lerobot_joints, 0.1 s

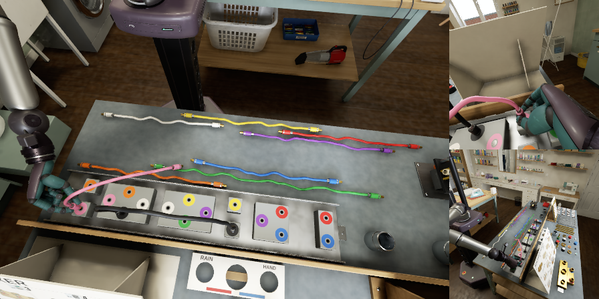R joints 54 84 55 82 -32 -2 18, 708 -77 935, 31 67 -67, 91 -42 0, 2, tips 16 35 124, 16 59 125, 6 45 63, -11 43 55, -22 42 51. Torso joints 803. Base. Camera 748 342 1506, -41 -5 -91, -13 99 1
{"j1.pos": 54.3, "j2.pos": 83.6, "j3.pos": 54.6, "j4.pos": 81.7, "j5.pos": -32.0, "j6.pos": -1.9, "j7.pos": 17.7, "grip.pos": 2, "thumb_x.pos": 15.9, "thumb_y.pos": 34.6, "thumb_z.pos": 124.0, "index_x.pos": 15.8, "index_y.pos": 58.5, "index_z.pos": 124.8, "middle_x.pos": 6.4, "middle_y.pos": 44.6, "middle_z.pos": 62.7, "ring_x.pos": -10.6, "ring_y.pos": 43.5, "ring_z.pos": 55.3, "little_x.pos": -22.1, "little_y.pos": 41.9, "little_z.pos": 50.5, "t1.pos": 802.6, "forward.pos": 0.0, "left.pos": 0.0, "turn_left.pos": 0.0}

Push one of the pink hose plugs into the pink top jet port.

{"j1.pos": 54.4, "j2.pos": 84.4, "j3.pos": 54.7, "j4.pos": 81.4, "j5.pos": -32.3, "j6.pos": -1.9, "j7.pos": 17.4, "grip.pos": 0, "thumb_x.pos": 21.9, "thumb_y.pos": 68.4, "thumb_z.pos": 107.0, "index_x.pos": 22.3, "index_y.pos": 28.1, "index_z.pos": 108.7, "middle_x.pos": 6.3, "middle_y.pos": 44.7, "middle_z.pos": 62.9, "ring_x.pos": -10.0, "ring_y.pos": 43.5, "ring_z.pos": 55.2, "little_x.pos": -21.6, "little_y.pos": 41.8, "little_z.pos": 50.6, "t1.pos": 802.6, "forward.pos": 0.0, "left.pos": 0.1, "turn_left.pos": 0.0}
